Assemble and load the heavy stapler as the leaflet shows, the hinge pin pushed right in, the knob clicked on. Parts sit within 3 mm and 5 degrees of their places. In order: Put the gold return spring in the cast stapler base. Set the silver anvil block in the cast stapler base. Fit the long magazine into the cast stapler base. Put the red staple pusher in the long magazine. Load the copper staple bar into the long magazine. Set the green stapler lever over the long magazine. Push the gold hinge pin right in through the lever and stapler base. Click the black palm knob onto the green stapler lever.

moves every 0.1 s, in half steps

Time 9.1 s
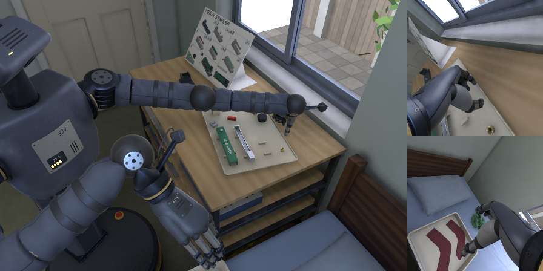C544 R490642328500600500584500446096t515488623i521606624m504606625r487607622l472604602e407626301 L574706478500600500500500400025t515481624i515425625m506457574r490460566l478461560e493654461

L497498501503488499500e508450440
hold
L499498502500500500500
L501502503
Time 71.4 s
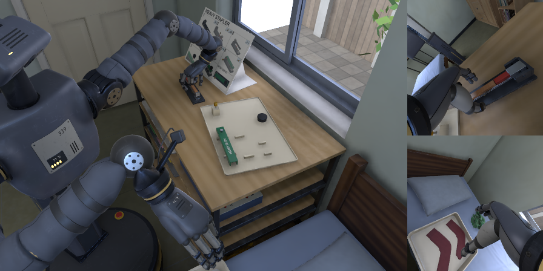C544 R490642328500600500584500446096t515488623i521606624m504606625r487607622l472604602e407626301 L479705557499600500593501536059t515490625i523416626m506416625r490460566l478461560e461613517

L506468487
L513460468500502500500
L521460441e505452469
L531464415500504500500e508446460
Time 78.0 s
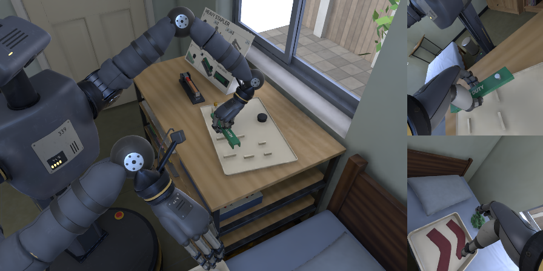C544 R490642327500600500584500446096t515488623i521606624m504606625r487607622l472604602e407626301 L512695471500600500589500545027t515476624i524434626m506434625r490457556l478459551e477600488

L475486563499442502500e453484564
L473488567500438500500e450482556
L474488565500438500500e446480550
L474490565500438500500e447480544
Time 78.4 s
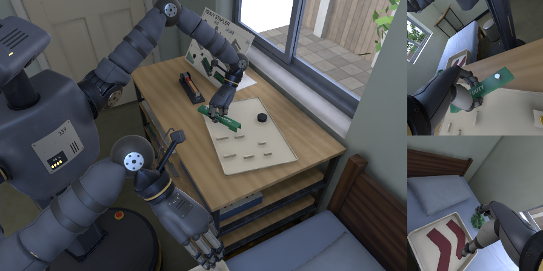C544 R490642328500600500584500446096t515488623i521606624m504606625r487607622l472604602e407626301 L507693485500600499559500580027t515476624i524434626m506434625r490457556l478459551e466596501

L476492566502438501500e448478535
L475494568502438501500e452478528
L475496568500438500500e454480523
L476498566500438500500
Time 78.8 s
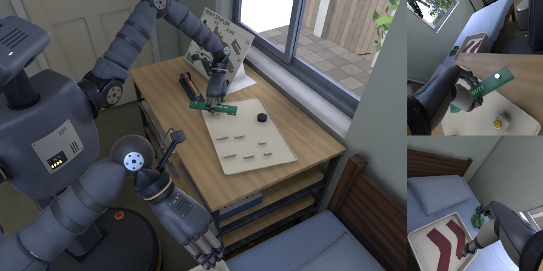C544 R490642328500600500584500446096t515488623i521606624m504606625r487607622l472604602e407626301 L501692500500600499516501599027t515476624i524434626m506434625r490457556l478459551e456592508

L474498565502438501500
L473498567502438501500
L473498567503438499500
L476498566501438498500
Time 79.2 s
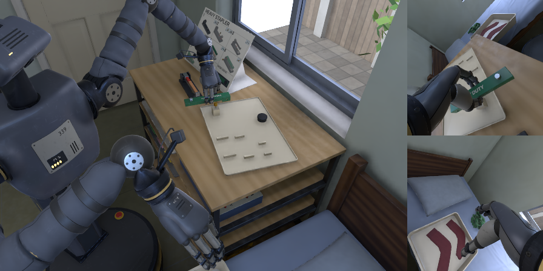C544 R490642328500600500584500446096t515488623i521606624m504606625r487607622l472604602e407626301 L496693513500600500475500597027t515476624i524434626m506434625r490457556l478459551e446588512

L476496566500436500500
L474498565500438500500
L474498565502438501500
L474498565502438501500
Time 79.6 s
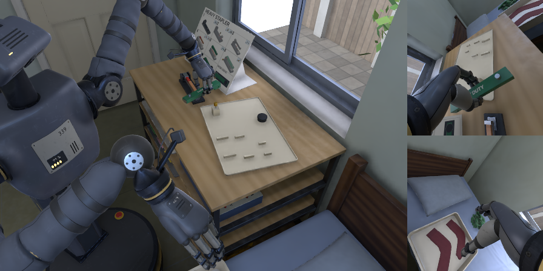C544 R490642328500600500584500446096t515488623i521606624m504606625r487607622l472604602e407626301 L490692529500600500429500570027t515476624i524434626m506434625r490457556l478459551e438586514

L475498568502438501500
L475498568500438500500
L474500565501438498500
L474502565503438499500
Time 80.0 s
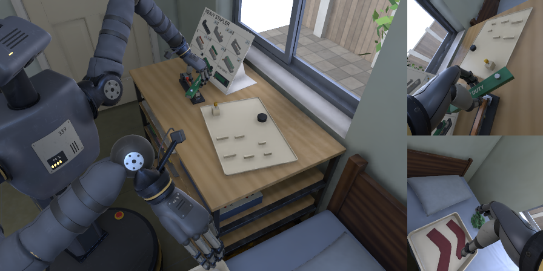C544 R490642328500600500584500446096t515488623i521606624m504606625r487607622l472604602e407626301 L485693543500600500405500530027t515476624i524434626m506434625r490457556l478459551e431585515

L474502565502438501500
L476502566500436500500
L477504564500440500500e489500504
L477508560502444501500e493504506
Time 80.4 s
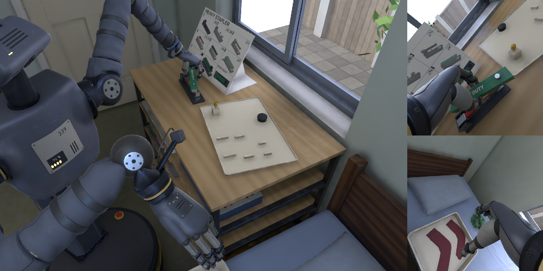C544 R490642328500600500584500446096t515488623i521606624m504606625r487607622l472604602e407626301 L480694558500600499401500484027t515476624i524434626m506434625r490457556l478459551e428584516

L482514549502454501500
L487518533502466501500
L493518521502480501500
L497516507
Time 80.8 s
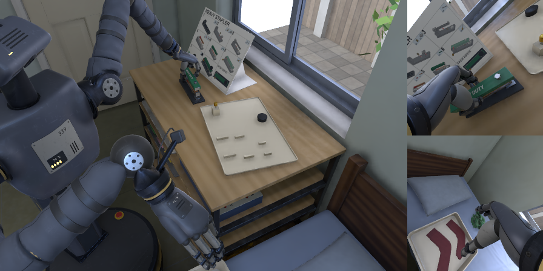C544 R490642328500600500584500446096t515488623i521606624m504606625r487607622l472604602e407626301 L477698564500600500407500463027t515476624i524434626m506434625r490457556l478459551e426587519

L500510500500498500500
hold
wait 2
L500498500
hold
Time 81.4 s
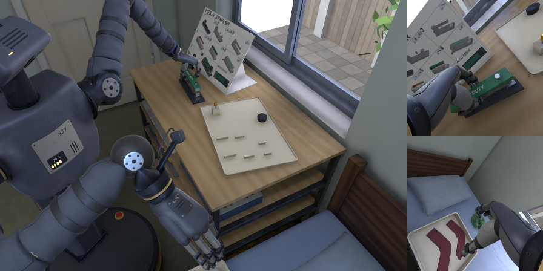C544 R490642328500600500584500446096t515488623i521606624m504606625r487607622l472604602e407626301 L477699564500600500407500462027t515476624i524434626m506434625r490457556l478459551e425588520

hold
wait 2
L498502499501500498500
L498504499501498498500t502483496i498510497
L500504500501498498500
